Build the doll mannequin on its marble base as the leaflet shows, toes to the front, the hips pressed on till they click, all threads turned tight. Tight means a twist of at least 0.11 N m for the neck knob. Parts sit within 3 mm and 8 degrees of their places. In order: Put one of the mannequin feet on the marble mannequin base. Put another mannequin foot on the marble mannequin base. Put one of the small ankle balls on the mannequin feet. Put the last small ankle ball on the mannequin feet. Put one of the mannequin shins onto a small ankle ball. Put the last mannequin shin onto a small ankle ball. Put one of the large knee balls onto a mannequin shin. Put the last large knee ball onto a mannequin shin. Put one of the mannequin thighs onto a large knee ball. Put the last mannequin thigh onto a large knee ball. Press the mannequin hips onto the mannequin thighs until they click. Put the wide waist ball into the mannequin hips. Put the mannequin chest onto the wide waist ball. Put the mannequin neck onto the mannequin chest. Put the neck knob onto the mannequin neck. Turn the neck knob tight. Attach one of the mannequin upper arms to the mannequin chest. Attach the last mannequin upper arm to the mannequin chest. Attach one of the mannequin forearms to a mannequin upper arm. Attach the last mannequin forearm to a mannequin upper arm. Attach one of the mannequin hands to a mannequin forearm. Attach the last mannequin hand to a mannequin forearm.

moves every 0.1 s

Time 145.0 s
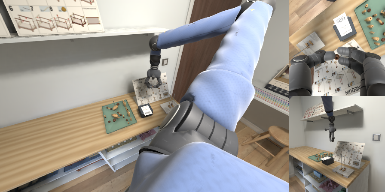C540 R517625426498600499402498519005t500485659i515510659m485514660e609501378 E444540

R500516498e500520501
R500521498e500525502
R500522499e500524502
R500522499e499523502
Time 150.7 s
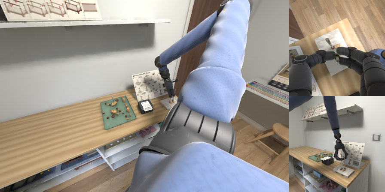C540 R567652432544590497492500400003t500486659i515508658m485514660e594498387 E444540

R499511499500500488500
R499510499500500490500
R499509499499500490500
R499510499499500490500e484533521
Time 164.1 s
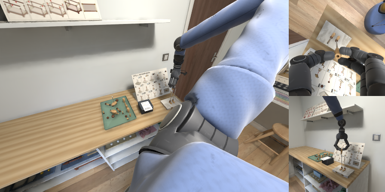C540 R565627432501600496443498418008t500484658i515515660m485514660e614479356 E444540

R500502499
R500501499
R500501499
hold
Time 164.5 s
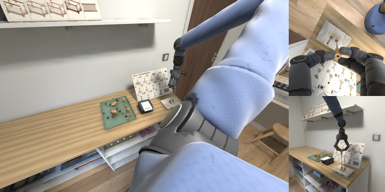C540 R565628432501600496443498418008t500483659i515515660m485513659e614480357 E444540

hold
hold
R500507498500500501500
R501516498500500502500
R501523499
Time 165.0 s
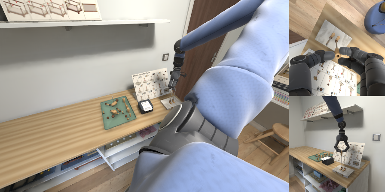C540 R565632432500600496443497418008t500483659i515515660m485513659e615482358 E444540

R500526499
R499527499500500500500
R500526498
R500527498t500504498i500495497m500497499
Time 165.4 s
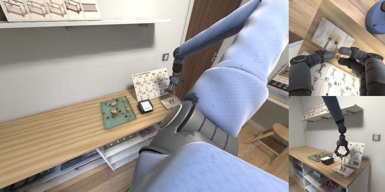C540 R565644432500600496443496418008t500483659i515514660m485513659e616489364 E444540

R500527499
R501527499
R501526499
R500521498
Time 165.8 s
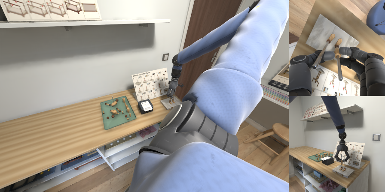C540 R565657432499600496443496418008t500483659i515515660m485513659e615496370 E444540

R500514498t500503499i500496498m500498500
R500506498t500501500i500499499m500499500
Rt500499500i500501500m500501500
Rt500497500i500502500m500502500
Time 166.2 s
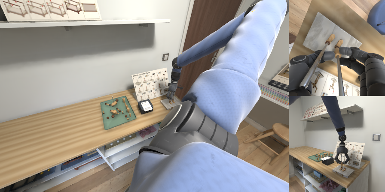C540 R565661432499600496443496418008t500483659i515515660m485514660e615499371 E444540

Rt500496500i500504500m500504500
Rt500495500i500505500m500505500
Rm500505500
Rm500504500
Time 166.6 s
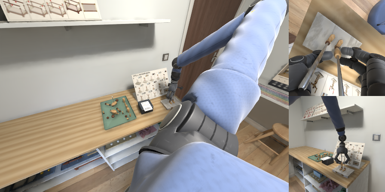C540 R565661432500600496443496418017t500479659i515519660m485518660e615499371 E444540

hold
Ri500501500
hold
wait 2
R500487499
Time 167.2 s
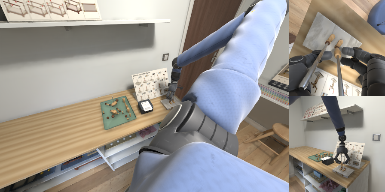C540 R565661432500600496443496418021t500477659i515521660m485521660e615499371 E444540

R496476498
R477475495
R456482491500501500500
R443490490
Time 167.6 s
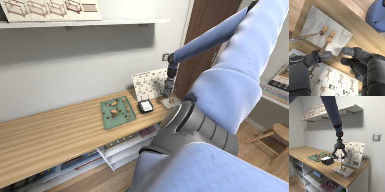C540 R552652430500600497442497418021t500477659i515521660m485521660e614496371 E444540

R439497490500501500500
R439502489500502501500
R439503488500502501500
R439502488500502501500
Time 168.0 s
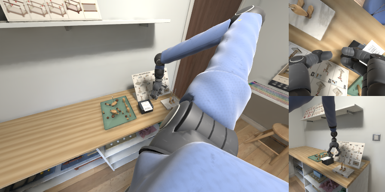C540 R525653425499600497440497420021t500477659i515521660m485521660e609508381 E444540

R441502489500502500500
R448503489500502500500
R455503491
R461501492500501501500
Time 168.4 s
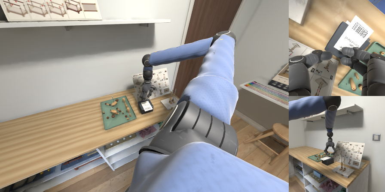C540 R505654422499600497438497421021t500477659i515521660m485521660e603531393 E444540

R476500494
R490499497
R496498498
R497499497
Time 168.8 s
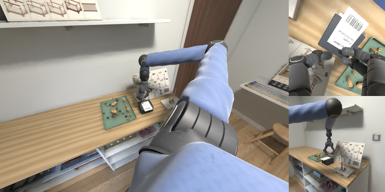C540 R498654420498600497438496422021t500477659i515521660m485521660e601542397 E444540

R497499498
R497499499
R496499499
R496499498
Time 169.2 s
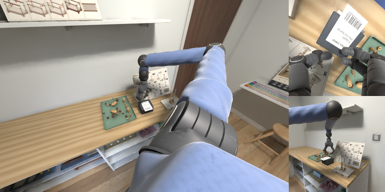C540 R496655420498600497438496422021t500477659i515521660m485521660e600545398 E444540

R496499497
R496499497
R497498498
R497498498500501500500
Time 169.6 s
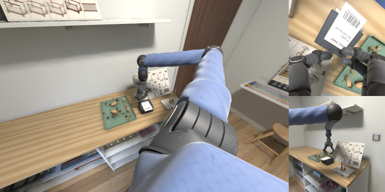C540 R495655420498600497438496422021t500477659i515521660m485521660e599549398 E444540

R496499498
R496499498
R497498498
R496498498
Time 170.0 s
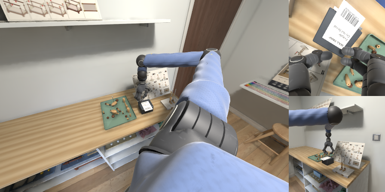C540 R493655420498600497437496422021t500477659i515521660m485521660e599552399 E444540

R496498498
R496499498e497509502
R496499498e498509501
R496499498
